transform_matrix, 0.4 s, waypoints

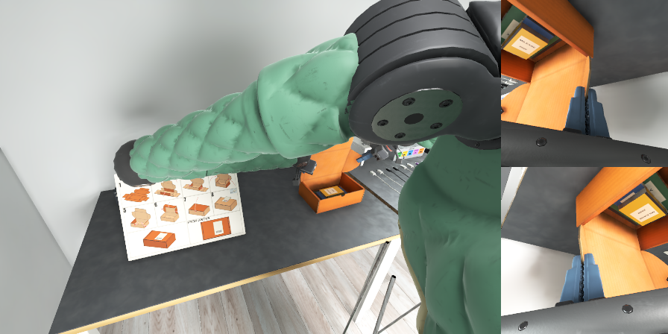R 799 -7 168, 25 65 -71, -96 24 -11, 2. L 663 263 169, 68 -20 -71, 38 92 11, 2. Base. Camera -222 378 700, 85 11 -51, 13 -99 1
right matrix: -0.100 -0.963 0.250 0.799 -0.717 0.244 0.653 -0.007 -0.690 -0.114 -0.715 0.168; gripper: 0.002
left matrix: -0.629 0.384 0.676 0.663 0.348 0.917 -0.197 0.263 -0.695 0.112 -0.710 0.169; gripper: 0.002
base: 0.000 0.000 0.000

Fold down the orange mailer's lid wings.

right matrix: -0.265 -0.843 0.468 0.778 -0.602 0.524 0.602 -0.003 -0.753 -0.122 -0.646 0.161; gripper: 0.000
left matrix: -0.637 0.090 0.765 0.654 0.144 0.990 0.004 0.244 -0.757 0.113 -0.644 0.162; gripper: 0.000
base: 0.000 0.000 0.001
